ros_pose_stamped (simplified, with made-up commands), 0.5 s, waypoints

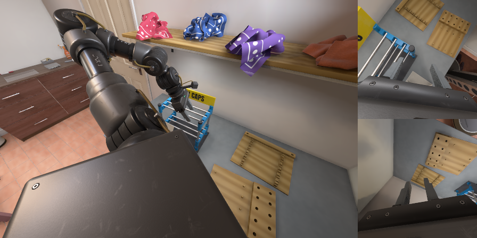R 483 -96 466, 41 8 -91, -83 43 -34, 33. L 329 465 371, 41 -23 -88, -60 -80 -7, 70. Base. Head 66 45. Camera 102 74 786, 27 65 -71, 92 -40 -1
right_pose: {position: {x: 0.4834, y: -0.0958, z: 0.4663}, orientation: {x: -0.526, y: 0.823, z: -0.080, w: 0.200}}
right_gripper: {position: 0.0334}
left_pose: {position: {x: 0.3289, y: 0.4655, z: 0.3709}, orientation: {x: 0.917, y: -0.315, z: 0.241, w: 0.043}}
left_gripper: {position: 0.0702}
base: {forward: 0.0000, left: 0.0000, turn_left: 0.000}
head: {pan: 1.159, tilt: 0.786}

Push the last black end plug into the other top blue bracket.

right_pose: {position: {x: 0.4844, y: -0.0946, z: 0.4660}, orientation: {x: -0.526, y: 0.823, z: -0.080, w: 0.200}}
left_pose: {position: {x: 0.3093, y: 0.4702, z: 0.3774}, orientation: {x: 0.935, y: -0.247, z: 0.254, w: 0.024}}
base: {forward: 0.0001, left: 0.0000, turn_left: 0.000}
head: {pan: 1.157, tilt: 0.787}
